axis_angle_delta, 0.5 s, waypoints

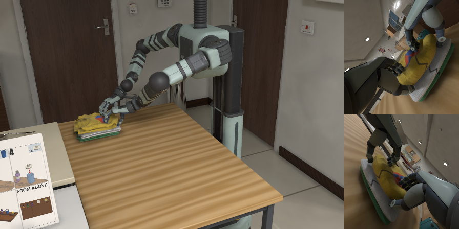R 499 -201 64, 38 22 -90, 79 42 44, 46, tips 13 10 104, 18 69 105, 3 69 105, -10 69 102. L 501 -99 66, 41 -15 -90, -84 31 -43, 46, tips 13 -10 105, 18 -69 105, 4 -69 105, -10 -69 102. Base. Camera 849 1540 832, -35 -84 -41, -92 39 -3

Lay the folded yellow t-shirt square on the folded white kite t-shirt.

right position: -0.6 -0.4 0.2; thumb: 0.0 0.0 0.0; index: 0.0 0.0 0.0; middle: 0.0 0.0 -0.1; ring: 0.0 0.0 0.0
left position: -0.7 0.3 0.2; gripper: 4.6; thumb: 0.0 0.0 0.0; index: 0.0 0.0 0.0; middle: 0.0 0.0 0.0; ring: 0.0 0.0 0.0
base: 0.0 0.0 0.0
